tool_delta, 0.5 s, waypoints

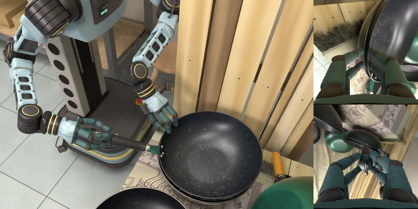R -163 708 493, 95 32 -7, -6 38 92, 20, tips 19 -18 131, 19 18 131, -19 18 131, -19 -18 131. L 44 762 573, 52 76 -39, 54 -65 -53, 4, tips 19 9 130, 19 -11 131, -19 -11 131, -19 10 130. Camera 860, 0 75 66, 100 0 0

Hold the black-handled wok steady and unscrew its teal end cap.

R501500499500500491480t500507500i500491500m500496500r500509500 L500501498499500500496t500488494i499520490m499519491r499477486
